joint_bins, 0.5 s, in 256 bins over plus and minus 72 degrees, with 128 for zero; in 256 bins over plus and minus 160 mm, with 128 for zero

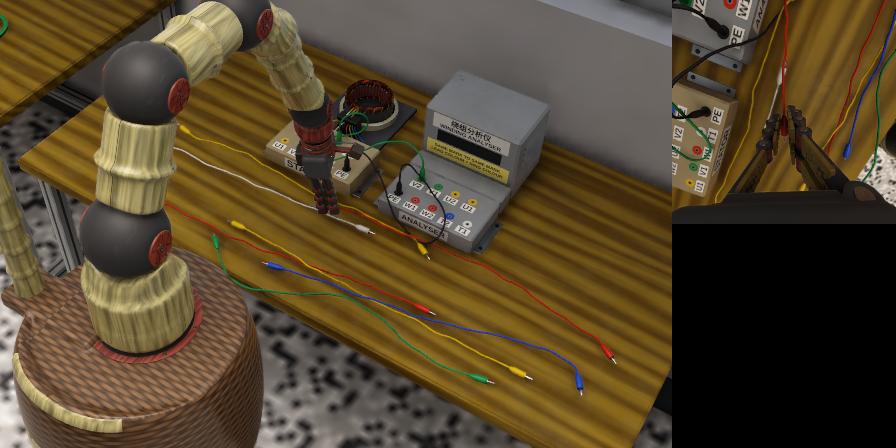R joints -6 26 60 66 -15 23 -94, 614 33 80, 10 -9 -99, -92 -39 -6, 10. Torso joints 398. Base. Camera -552 -735 1511, 57 37 -73, 55 -84 1

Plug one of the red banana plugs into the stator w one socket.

108 94 170 110 42 140 201 0 128 128 128 128
